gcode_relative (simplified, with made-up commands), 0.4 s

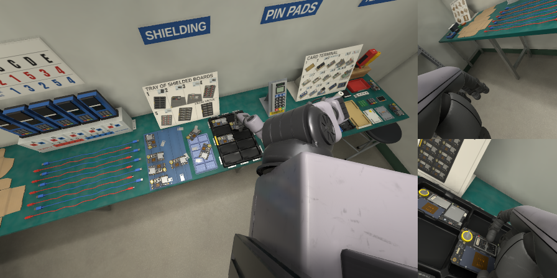R 108 -583 28, 7 3 -100, 38 -93 0, 26, tips 15 20 108, 24 76 109, 5 45 65, -12 42 57, -28 39 52. L 299 359 194, 0 0 -100, -100 0 0, 96, tips 15 12 123, 26 -105 124, 5 -106 125, -16 -106 122, -40 -102 103. Base. Head -76 66. Camera 174 -58 900, 10 -40 -91, -97 -24 0

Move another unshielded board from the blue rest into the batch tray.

T1 G91 G1 X-10.1 Y-3.8 Z-4.1 A0.0 B0.0 C0.0 S10.6
